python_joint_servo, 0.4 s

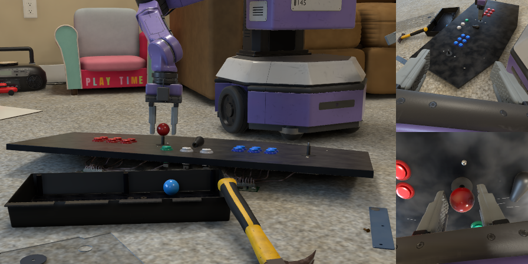R joints 112 129 44 109 -98 -74 39, 244 -580 93, 9 -9 -99, 44 90 -4, 47. L joints 131 37 20 115 57 -56 36, 429 64 340, -7 -94 -32, -93 18 -33, 94. Torso joints 97. Camera 1527 -1069 389, -89 41 -22, 42 91 -1
right.servo_j([1.952, 2.243, 0.768, 1.908, -1.702, -1.287, 0.679])
right.gripper.move(0.047)
left.servo_j([2.291, 0.644, 0.341, 2.000, 0.993, -0.973, 0.624])
left.gripper.move(0.094)
torso.move(0.097)

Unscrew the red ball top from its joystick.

right.servo_j([2.010, 2.290, 0.757, 1.915, -1.724, -1.338, 1.761])
left.servo_j([2.296, 0.644, 0.341, 2.001, 0.993, -0.973, 0.627])
torso.move(0.096)
